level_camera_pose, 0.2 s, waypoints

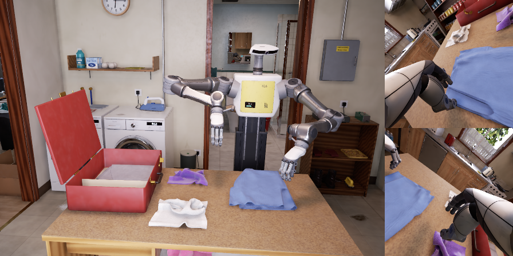R 145 488 1515, 0 100 0, -12 0 -99, 49, tips 13 18 134, 25 84 136, 7 84 135, -11 84 131. L 472 605 1348, 2 100 -2, 78 0 62, 38, tips 14 -24 134, 25 -78 135, 6 -78 135, -11 -79 131. Base. Camera 729, 0 27 96, 100 -1 0
R536622629500600500488500401049t500500500i500500500m500500500r500500500 L618651587502600498578500562038t500500500i500500500m500500500r500500500 B500500500

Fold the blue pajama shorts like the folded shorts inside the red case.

R536622629500600499489499401049 L613661580502600497586500551038i500501500
